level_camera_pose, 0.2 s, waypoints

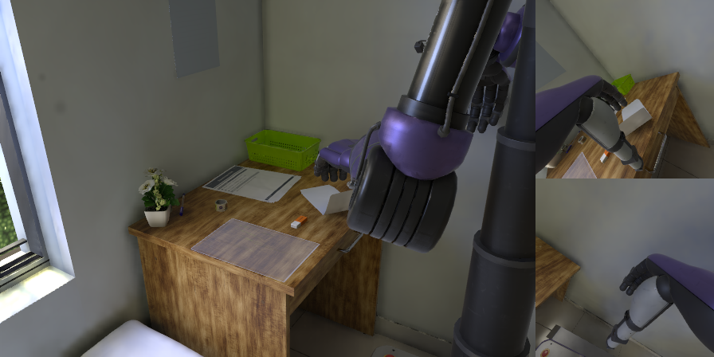R 546 429 1271, 0 100 0, 52 0 86, 118, tips 16 -21 214, 37 123 219, 7 123 219, -22 124 213, -48 128 191. L 223 603 1237, -7 92 38, 23 39 -89, 145, tips 16 21 214, 37 -150 219, 7 -150 219, -22 -151 213, -48 -155 191. Camera 1445, -1 41 91, 100 2 0
R637607568500600500552500586118t500500500i500500500m500500500r500500500l500500500 L556651559493592538523539411145t500500500i500500500m500500500r500500500l500500500

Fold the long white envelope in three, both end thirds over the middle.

Ri500501500 L555651561494594533525534409145m500500501
